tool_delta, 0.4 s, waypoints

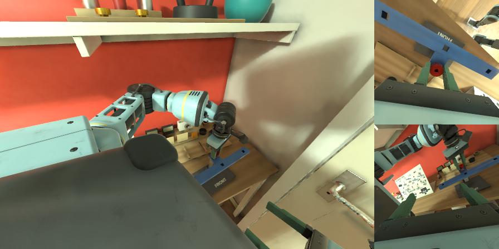R 172 347 83, -61 22 76, 78 33 53, 110. L 128 450 356, -1 100 1, -69 0 -73, 31. Base. Head 51 39. Camera 616, 0 63 78, 100 0 0

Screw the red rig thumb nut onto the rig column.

L500500505500500500470 B500500500
